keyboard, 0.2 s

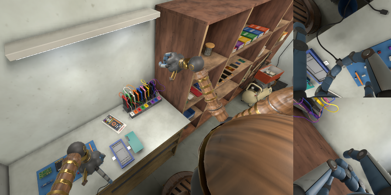R 102 550 834, -54 43 73, -25 -90 34, 0, tips 0 33 117, 18 0 179, 0 -8 151, -17 0 179. L -336 922 253, 4 100 1, -62 3 -78, 10, tips 0 14 161, 129 0 171, 0 -16 161, -128 0 172. Base. Camera 1020, -2 74 67, 100 3 0

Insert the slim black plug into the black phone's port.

L> a6 r31 s4 q13 l1 x10
